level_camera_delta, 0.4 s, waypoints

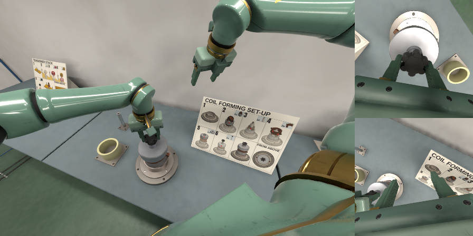R 97 202 412, -11 91 40, 94 -3 33, 70. L -108 394 293, 0 100 0, -98 0 -19, 49. Base. Camera 617, 0 69 72, 100 0 0

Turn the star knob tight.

R500499498500500500500 L501500496500602501494
